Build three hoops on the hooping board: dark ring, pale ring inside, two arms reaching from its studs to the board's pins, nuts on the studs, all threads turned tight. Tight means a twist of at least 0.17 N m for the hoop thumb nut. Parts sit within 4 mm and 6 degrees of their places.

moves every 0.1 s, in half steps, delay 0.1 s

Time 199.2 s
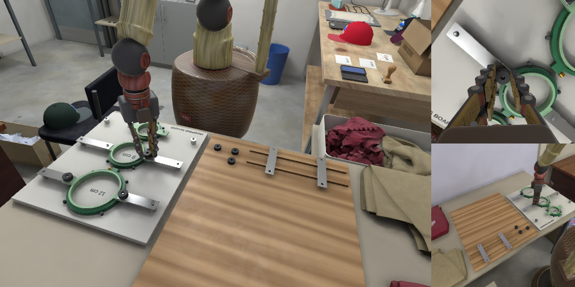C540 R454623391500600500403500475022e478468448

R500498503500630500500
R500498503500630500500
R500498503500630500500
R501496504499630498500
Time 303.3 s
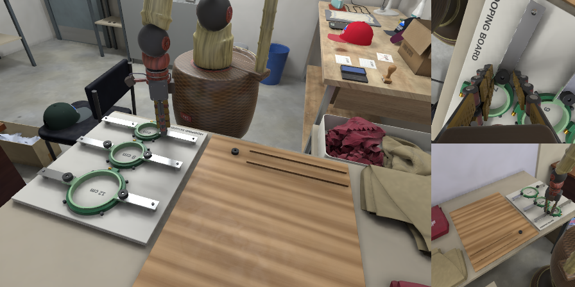C540 R461623422500600500547500412033e482461465

R500496503500398500500
R500496503498446501500
R501496502498484501500
hold
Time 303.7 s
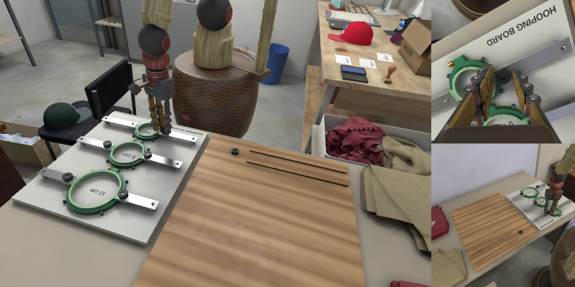C540 R462623422500600500575500434033e483461465

hold
R500498503500500500485
hold
hold
hold
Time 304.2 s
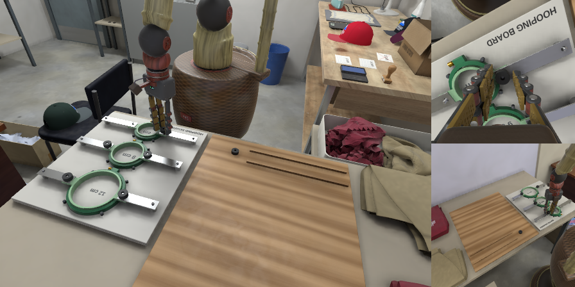C540 R462623422500600500575500434024e483461465

hold
hold
R500496503500508500500
R500496503500550500494
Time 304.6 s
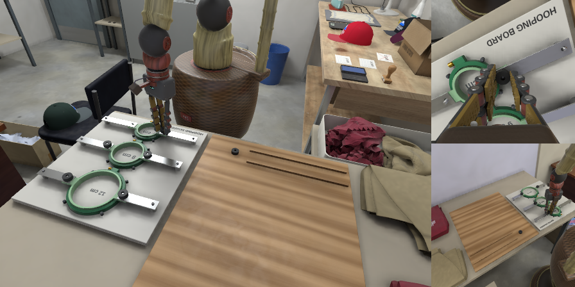C540 R462623422500600500574500433023e483461465

R498496501500596500500
R498496501499624498500
R500496503499628498500
R500498503500630500500
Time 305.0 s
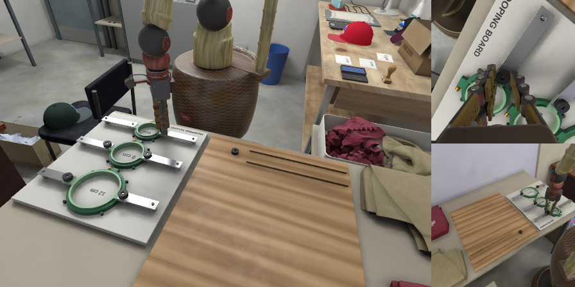C540 R461623422500600500497500400023e483461465

R500498503500630500500
R500498503499630498500
R498496504499630498500
R498496504499630498500
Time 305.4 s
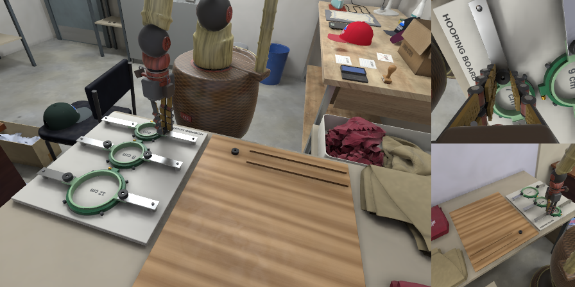C540 R461623422500600500420500440022e482461465

R500498503500630500500
R500498503500628500500
R500498503500628500500
R501496504499630498500
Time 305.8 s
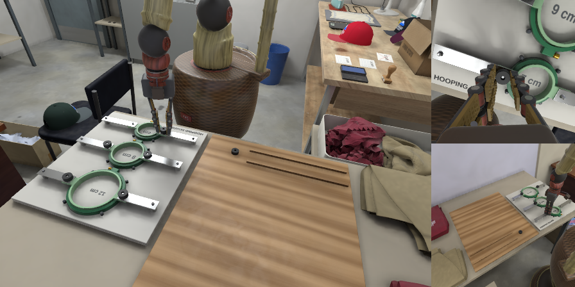C540 R461623422500600500401500514022e482461465

R501496504499630498500
R501496504499630498500
R500498503500630500500
R500498503500630500500
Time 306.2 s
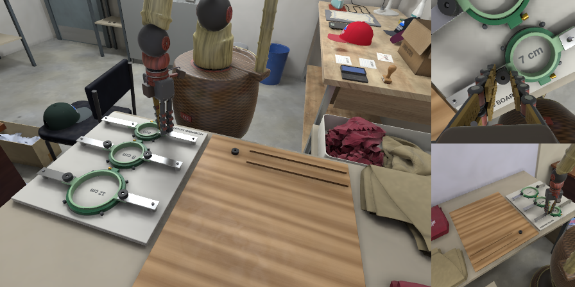C540 R461623422500600500459500591022e482461465

R500498503500630500500
R501496504497630500500
R501496504497630500500
R500498503500628500500
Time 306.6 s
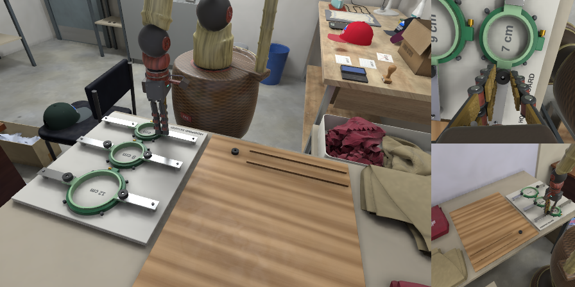C540 R462623422500600499536500593022e483461465

R500498503500628500500
R501498502500630500500
R500496503498622501500
R500496503500580500500
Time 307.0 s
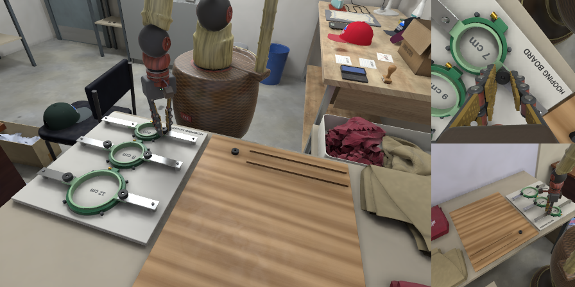C540 R462623422500600500595500532022e483461465

R500496503500534500500
hold
hold
R500498503498500501510
hold
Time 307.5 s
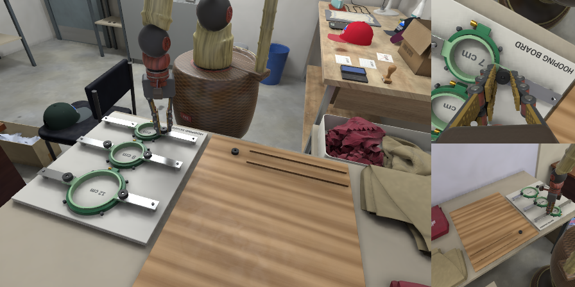C540 R462623422500600500598500518022e483461465

hold
hold
hold
hold
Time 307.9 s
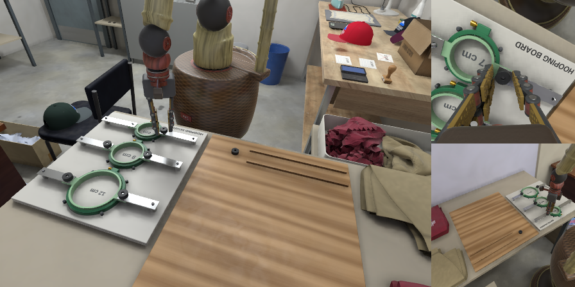C540 R462623422500600500598500518033e483461465

R501496502500492500500
R500496503500450500500
R500496503500406500500
R500496503500380500500
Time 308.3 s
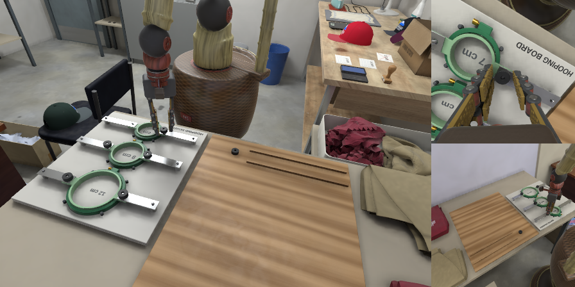C540 R462623422500600500592500538033e483461465

R500498503500374500500
R500498503500372500500
R498498504500374500500
R497496502501374502500
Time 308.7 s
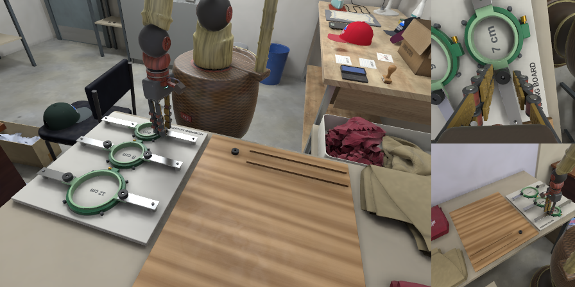C540 R462623422500600500520500598033e482461465

R497496502501374502500
R500496503500374500500
R500498503500374500500
R500498503500374500500
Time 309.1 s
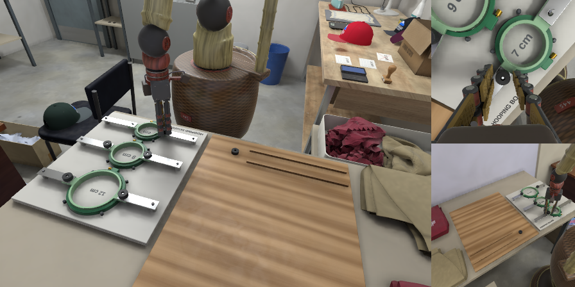C540 R461623422500600500438500578033e482461465

R498498501500372500500
R500496500500372500500
R501496502500374500500
R500496503498374501500
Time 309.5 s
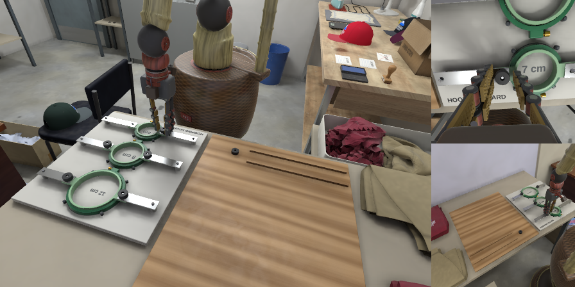C540 R461623422500600500400500502033e482461465

R500498503498374501500
R500498503500374500500
R501498502501374502500
R500496500501372502500
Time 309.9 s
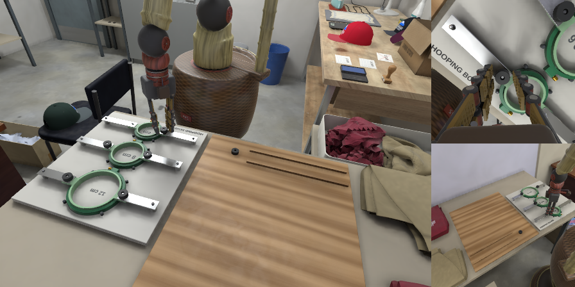C540 R461623422500600500434500425033e482461465

R501496502498372501500
R501496502500374500500
R501498504500382500500
R500498503500422500500
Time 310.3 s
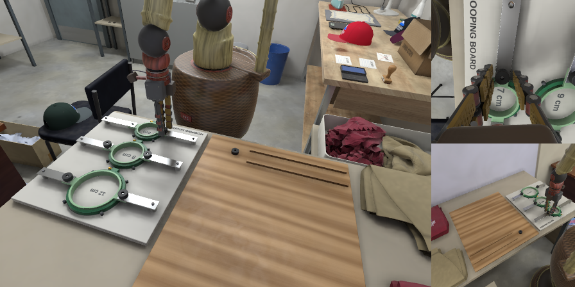C540 R461623422500600500505500400033e483461465

hold
hold
R500496503500500500500
hold
R500496503500500500488
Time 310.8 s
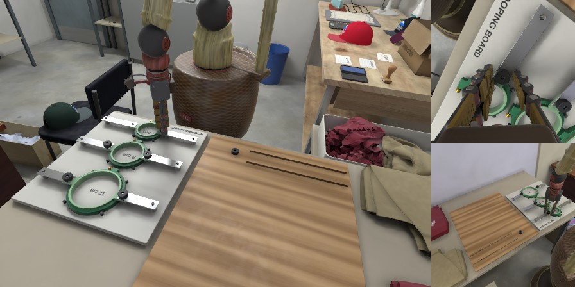C540 R461623422500600500528500404033e482461465

hold
hold
hold
hold
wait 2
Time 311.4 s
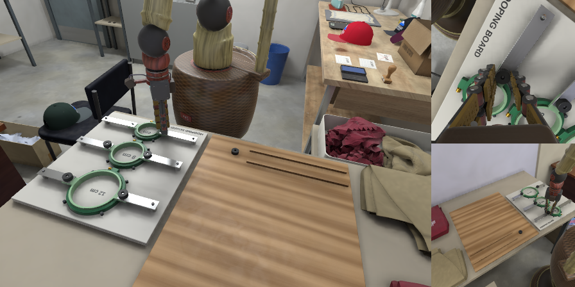C540 R461623422500600500528500404023e482461465

hold
R500498503498526501500
R500498503498572501500
R500498503499610498500
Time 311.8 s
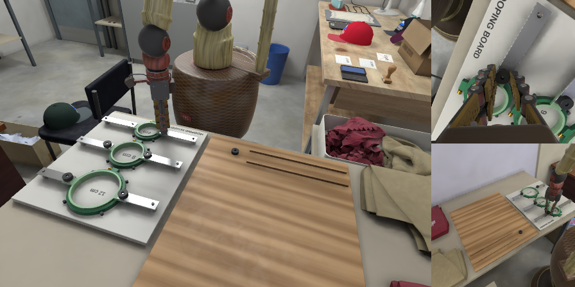C540 R461623422500600500508500400023e483461465

R498498501499624498500
R498498501499628498500
R500498503500628500500
R500498503500628500500
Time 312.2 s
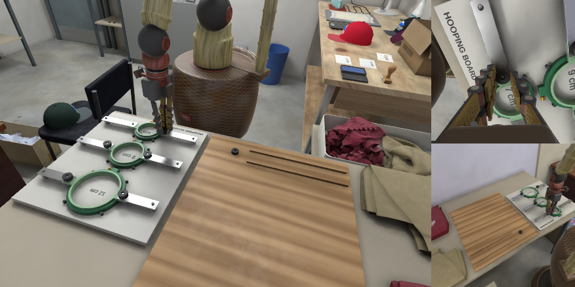C540 R461623422500600500429500430023e482461465

R500498503500626500500
R500498503499626498500
R500498503499626498500
R500498503499628498500
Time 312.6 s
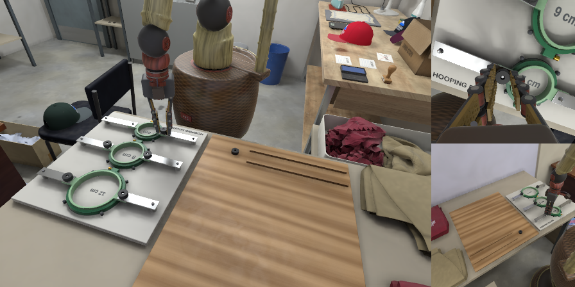C540 R461623422500600500400500509023e482461465

R501498504500628500500
R501498504500626500500
R501498504499626498500
R501498504499626498500
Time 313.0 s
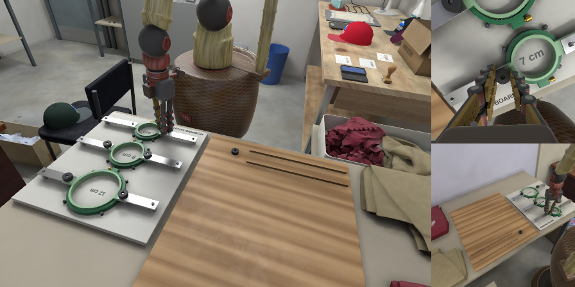C540 R462623422500600500453500588023e482461465

R499496506500628500500
R499496506500628500500
R500498503500628500500
R501498504500600500500
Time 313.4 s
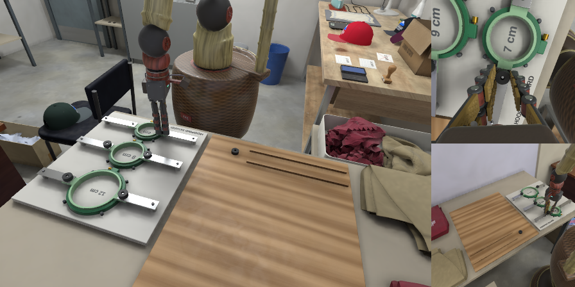C540 R462623422500600500537500593023e482461465

R499498506500554500500
hold
hold
R500498503500500500500
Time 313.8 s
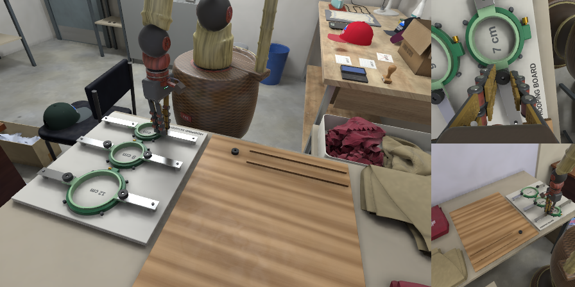C540 R461623422500600500549500587023e482461465

R500498503500500500490
R500496503500500500490
R500496503500500500490
hold
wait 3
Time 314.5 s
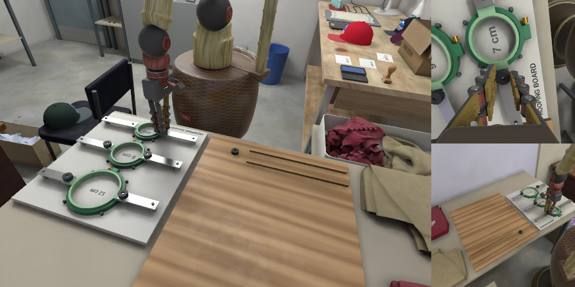C540 R461623422500600500550500587022e482461465

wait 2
R501496502
R500496500500508500500
R499496498500548500500
R500496500500592500500
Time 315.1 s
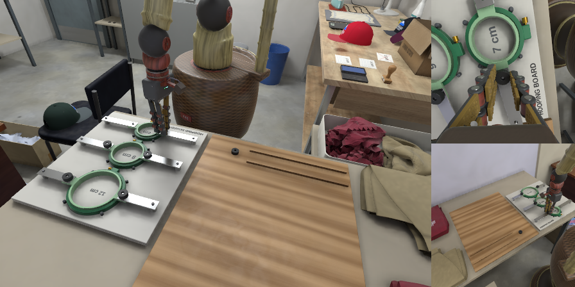C540 R461623422500600500559500581022e482461465

R499496498499620498500
R499498498497620500500
R498498501498580501500
R500498503498534501500
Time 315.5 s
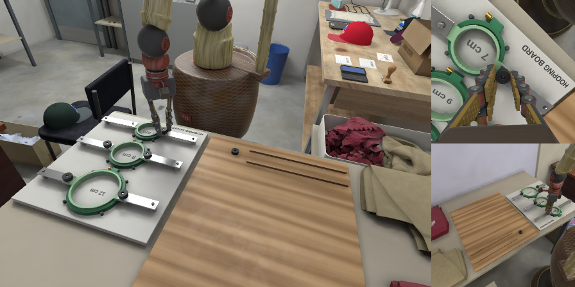C540 R461623421500600500598500522022e482461465

R500498503500508500500
hold
hold
R500498503500502500516
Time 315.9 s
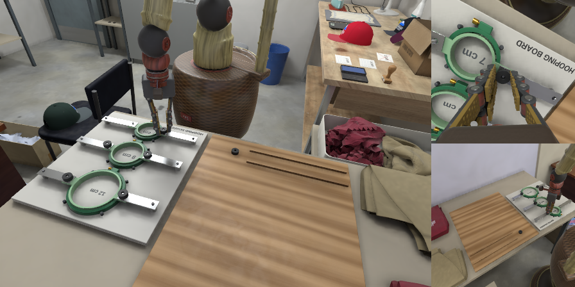C540 R461623421500600500598500519022e482461465

hold
hold
hold
hold
hold
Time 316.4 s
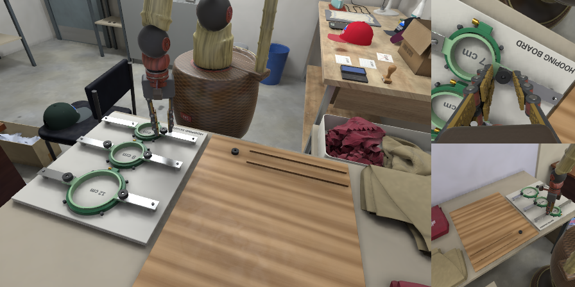C540 R461623421500600500598500518038e482461464

R500484503
R500462503
R513452498500484500500
R537458493500454500500
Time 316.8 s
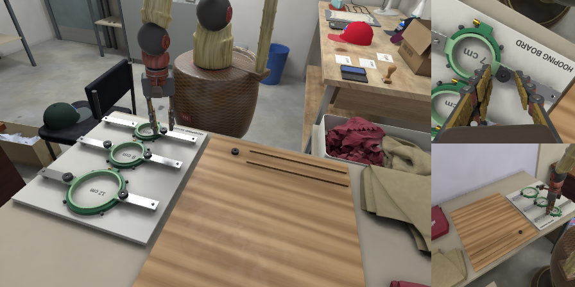C540 R461619421500600500598500519038e485458469

R561474485500424500500
R573484481500410500500
R576494481500404500500
R576496481500402500500
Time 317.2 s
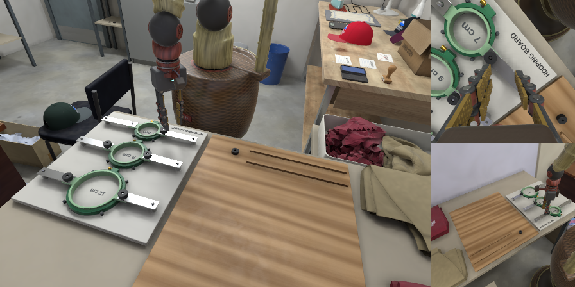C540 R473615418499600500576501565038e492456470

R576498481500400497500
R579498482500402497500
R579500482500402497500
R579502482499402498500
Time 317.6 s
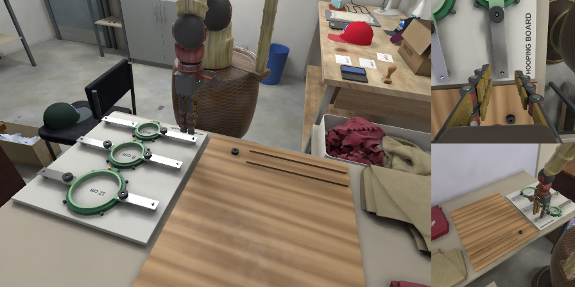C540 R489615414499600500519500598038e498456468

R576504481499402498500
R576504481499402498500
R577506480502400499500
R577508480502400499500
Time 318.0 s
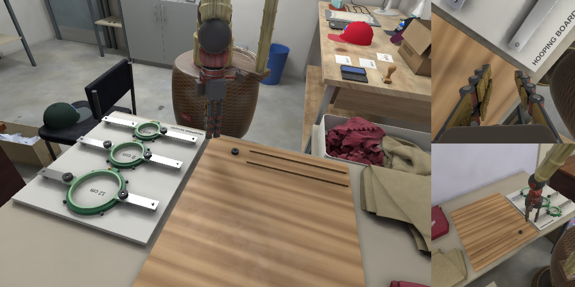C540 R506616409499600500445500583038e504458465

R576512481500406497500
R570516483499414498500
R553524488499432498500
R531534495499458498500
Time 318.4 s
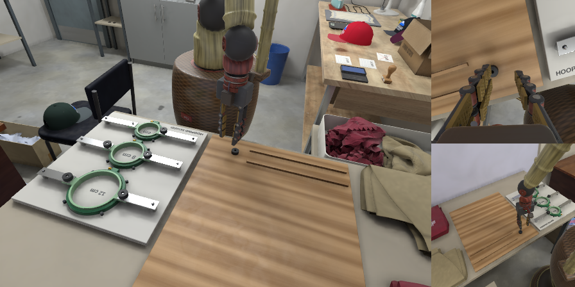C540 R519619406499600500410499543038e510461459

R512532499500482497500
R501518502
hold
hold
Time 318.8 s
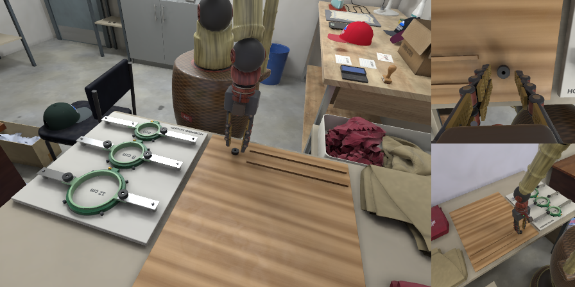C540 R521624405500600500405500531038e511463455

hold
hold
hold
R500506503
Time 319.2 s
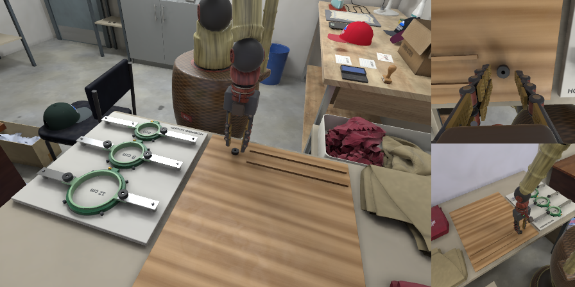C540 R521624405500600500405500531038e511463455

R500514503
R500520503
R501518502
R501514502
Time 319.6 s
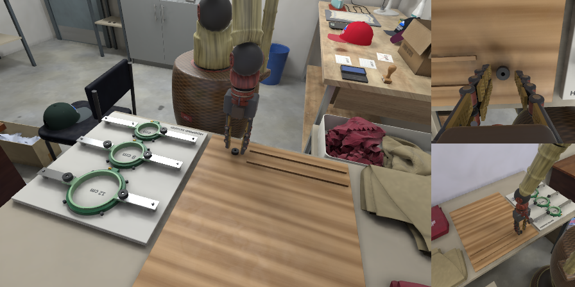C540 R521628405500600500405500531038e512466452

R500510503
R498506501
hold
hold
